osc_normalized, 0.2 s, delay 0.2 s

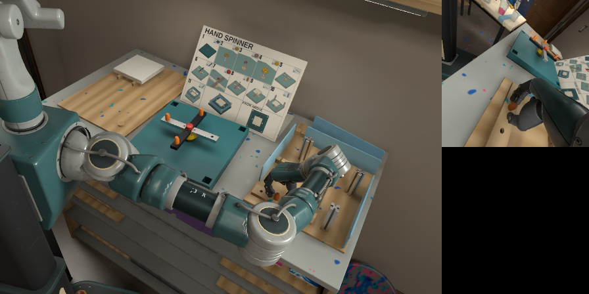R 307 -547 888, -1 0 -100, 35 94 -1, 25, tips 15 27 124, 24 67 125, 6 67 125, -10 41 66, -22 39 59. Base. Camera -406 -443 1708, 72 9 -68, 20 -98 9

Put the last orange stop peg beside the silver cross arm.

[0.000, 0.000, 0.000, 0.000, 0.000, 0.000, 0.54, 0.002, 0.010, 0.000, 0.000, -0.023, 0.000, 0.000, -0.019, 0.000, 0.000, 0.000, 0.000, 0.000, 0.000, 0.000, 0.000, 0.000, 0.000]
